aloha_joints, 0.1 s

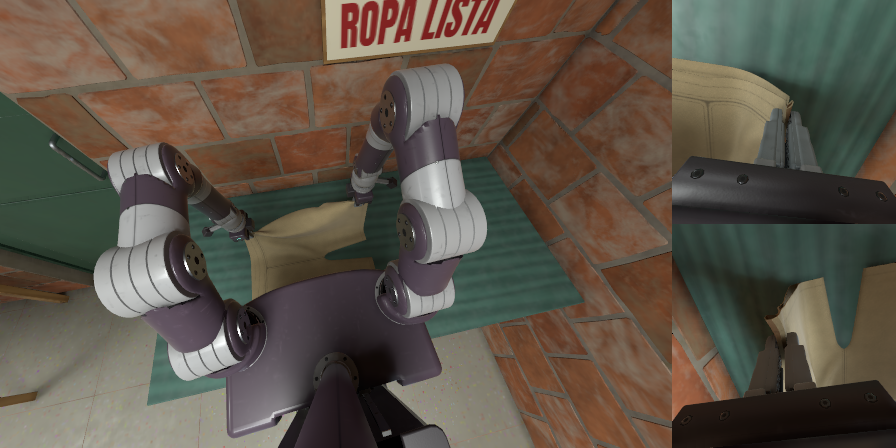R joints 0 18 27 115 -2 11 -86, 406 -191 993, 15 -1 -99, -99 4 -15, 10. L joints 5 30 44 94 19 4 -116, 425 216 891, 15 -1 -99, 99 -5 15, 7. Torso joints 797. Base. Camera 4 -15 1653, 45 -11 -89, -24 -97 0
[0.087, 0.517, 0.773, 1.638, 0.326, 0.068, -2.028, 0.08, 0.002, 0.320, 0.477, 1.999, -0.036, 0.196, -1.493, 0.11, 0.797, 0.000, 0.000, 0.000]

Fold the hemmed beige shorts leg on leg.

[0.087, 0.517, 0.772, 1.640, 0.325, 0.067, -2.027, 0.09, 0.002, 0.320, 0.477, 1.998, -0.035, 0.197, -1.493, 0.06, 0.797, 0.000, 0.000, 0.000]
